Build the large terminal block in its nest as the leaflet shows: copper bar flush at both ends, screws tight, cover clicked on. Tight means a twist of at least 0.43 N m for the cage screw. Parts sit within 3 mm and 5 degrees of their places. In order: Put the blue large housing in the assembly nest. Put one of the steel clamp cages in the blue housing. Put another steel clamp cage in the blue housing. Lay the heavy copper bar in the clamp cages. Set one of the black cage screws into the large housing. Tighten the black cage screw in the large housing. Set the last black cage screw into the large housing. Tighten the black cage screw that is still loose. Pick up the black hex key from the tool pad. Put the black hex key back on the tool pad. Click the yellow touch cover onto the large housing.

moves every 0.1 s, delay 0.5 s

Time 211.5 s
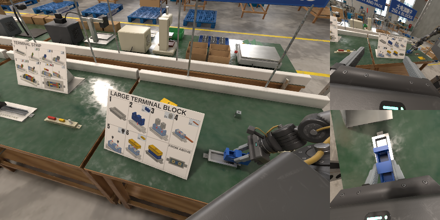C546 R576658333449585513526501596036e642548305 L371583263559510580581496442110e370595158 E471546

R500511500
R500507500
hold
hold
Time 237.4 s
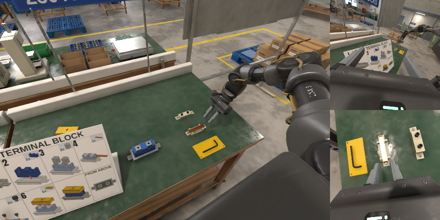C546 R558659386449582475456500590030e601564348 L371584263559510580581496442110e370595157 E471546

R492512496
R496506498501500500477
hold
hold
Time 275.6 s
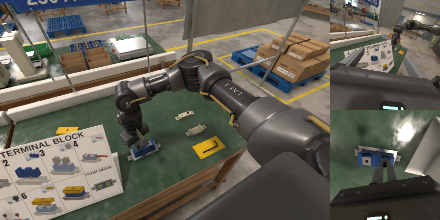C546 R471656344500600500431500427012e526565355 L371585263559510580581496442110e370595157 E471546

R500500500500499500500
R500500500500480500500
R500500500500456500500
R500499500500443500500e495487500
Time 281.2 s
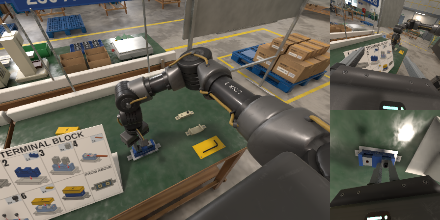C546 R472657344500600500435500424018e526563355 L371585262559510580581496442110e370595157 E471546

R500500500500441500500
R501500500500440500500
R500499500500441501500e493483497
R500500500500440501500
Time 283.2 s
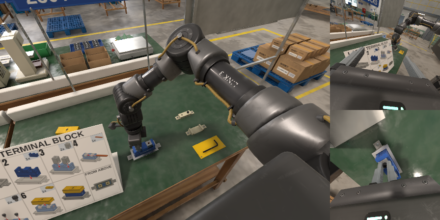C546 R472656344500600500485500599012e519547352 L371584263559510580581496442110e370595157 E471546

R501500501500560500500e507511503
R500500501500560500500
R500500500500560500500
R501500500500559500500
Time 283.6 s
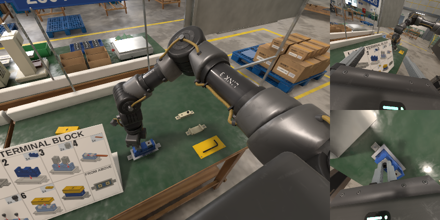C546 R472656344500600500528500596012e521551353 L371584263559510580581496442110e370595157 E471546

R501500501500560499500
R501500501500559499500e503511500
R501500501501560499500
R501500500501560500500e500502500
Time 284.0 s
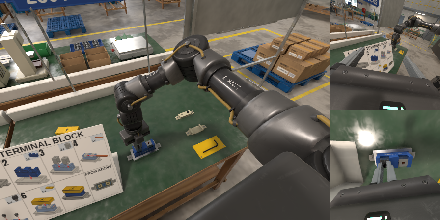C546 R472656344500600499592501538012e524557354 L371584263559510580581496442110e370595157 E471546

R501500500500559500500
R501500501500560500500e500498500
R501500501500559499500e497498499
R502500500500560499500e497497499
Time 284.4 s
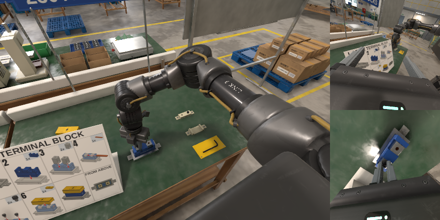C546 R472656344500600500587500451012e526563355 L371584263559510580581496442110e371595157 E471546

R502500500500559500500e499501500
R502500500500558500500
R502500500500540500500
hold
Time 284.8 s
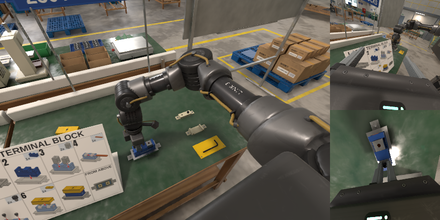C546 R472656344499600500516500401012e526563354 L371584262559510580581496442110e370595157 E471546

R501500500500503500500
hold
R501500500500499499510
R501500500500499499507
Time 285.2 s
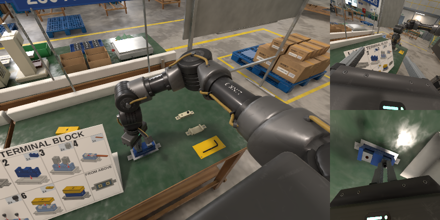C546 R472656344500600500437500423012e527565355 L371585262559510580581496442110e371595157 E471546

hold
R500500500
R500500500500498500500
R500500500500480500500e497493500
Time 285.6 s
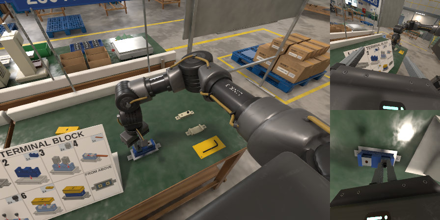C546 R472656344499600500431500427012e527565355 L371584263559510580581496442110e371595157 E471546

R500500500500457500500
R500499500500445500500
R500500500500443500500e497488500
R500500500500443500500
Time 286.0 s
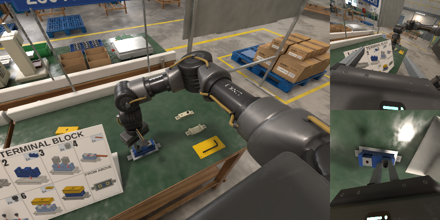C546 R472656344500600500432500427019e527565354 L371584262559510580581496442110e370595157 E471546

R500500499499443500500e494486499
R500499500500442500500
R500499500500442500500
R500499500500442500500e494487498
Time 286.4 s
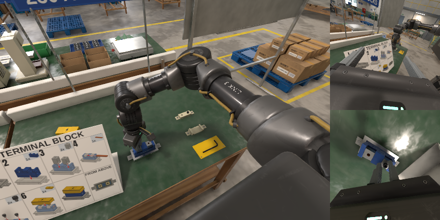C546 R472657344500600500478500402019e525562354 L371585263559510580581496442110e370595157 E471546

R501500500500442500500
R501500500500443500500e493486497
R500500500499442500500
R500500500500442500500
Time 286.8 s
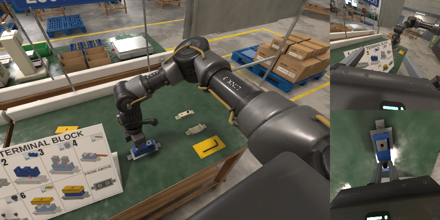C546 R472656344500600500568500427019e523554354 L371584262559510580581496442110e370595157 E471546

R500500500500443501500e498494499
R500499500500442501500e501501500
R501500500500442500500e500500500
R501500500500441500500e500501500
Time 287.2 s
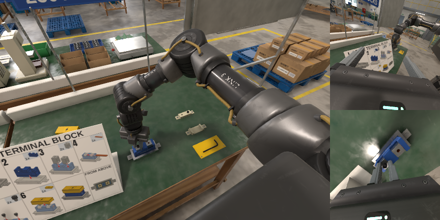C546 R472656344500600500600500506019e519549352 L371584262559510580581496442110e370595157 E471546

R500499500500444500481e500501500
R500500500500462500500
R500500500500484500500
hold
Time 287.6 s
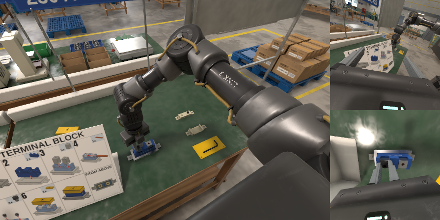C546 R472656344500600500569500572019e519548352 L371584263559510580581496442110e370595157 E471546

R500500500500501500500
R500500500500520500500
R500500500500543500500
R500500500500555500500
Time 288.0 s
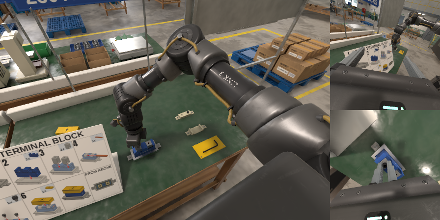C546 R472656344500600500498500600012e518547352 L371584262559510580581496442110e370595157 E471546

R500500500500557500500
R500500501500558500500
R500500501500557500500
R500500500500558500500
